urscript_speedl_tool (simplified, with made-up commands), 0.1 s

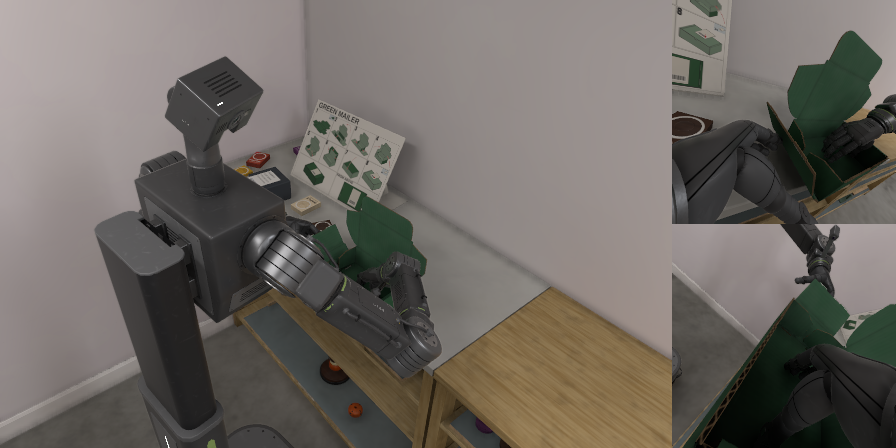R 94 1041 1077, -2 100 4, -60 -5 80, 81, tips 13 -14 101, 17 88 105, 3 90 105, -11 90 102, -23 87 86. L -73 984 1227, 41 46 -78, -85 -11 -51, 81, tips 12 11 103, 17 -91 104, 4 -90 105, -11 -90 102, -23 -87 86. Base. Camera 1053, 0 59 81, 100 0 0

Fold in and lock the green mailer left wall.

right: speedl(in_tool([-0.004, 0.000, 0.002, 0.00, 0.00, 0.00]), a=5)
right: rq_move(0)
right: set_thumb([0.000, 0.000, 0.000])
right: set_index([0.000, 0.000, 0.000])
right: set_middle([0.000, 0.000, 0.000])
right: set_ring([0.000, 0.000, 0.000])
right: set_little([0.000, 0.000, 0.000])
left: speedl(in_tool([0.008, -0.152, 0.025, 0.08, -0.09, -0.11]), a=5)
left: rq_move(0)
left: set_thumb([0.000, 0.000, 0.000])
left: set_index([0.000, 0.000, 0.000])
left: set_middle([0.000, 0.000, 0.000])
left: set_ring([0.000, 0.000, 0.000])
left: set_little([0.000, 0.000, 0.000])
set_base([0.000, 0.000, 0.00])
